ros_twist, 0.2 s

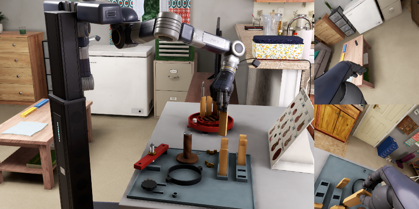R 222 -653 271, -1 -1 -100, -95 -32 1, 3, tips 15 38 124, 24 55 126, 6 56 125, -10 42 56, -22 42 51. L 238 448 255, 0 -9 -100, -48 -87 8, 96, tips 15 12 123, 21 -106 124, 4 -106 125, -13 -107 122, -28 -104 102. Base. Camera -802 -1464 715, 61 72 -32, 76 -65 -1

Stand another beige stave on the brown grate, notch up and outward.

right_twist: {linear: {x: 0.136, y: 0.179, z: 0.008}, angular: {x: -0.01, y: -0.01, z: 0.47}}
right_gripper: {position: 0.000}
right_thumb: {thumb_x: 0.000, thumb_y: 0.000, thumb_z: 0.000}
right_index: {index_x: 0.000, index_y: 0.000, index_z: 0.000}
right_middle: {middle_x: 0.000, middle_y: 0.000, middle_z: 0.000}
right_ring: {ring_x: 0.000, ring_y: 0.000, ring_z: 0.000}
right_little: {little_x: 0.000, little_y: 0.000, little_z: 0.000}
left_twist: {linear: {x: 0.002, y: 0.001, z: 0.000}, angular: {x: 0.00, y: 0.00, z: 0.00}}
left_gripper: {position: 0.096}
left_thumb: {thumb_x: 0.000, thumb_y: 0.000, thumb_z: 0.000}
left_index: {index_x: 0.000, index_y: 0.000, index_z: 0.000}
left_middle: {middle_x: 0.000, middle_y: 0.000, middle_z: 0.000}
left_ring: {ring_x: 0.000, ring_y: 0.000, ring_z: 0.000}
left_little: {little_x: 0.000, little_y: 0.000, little_z: 0.000}
cmd_vel: {linear: {x: 0.000, y: 0.000}, angular: {z: 0.00}}
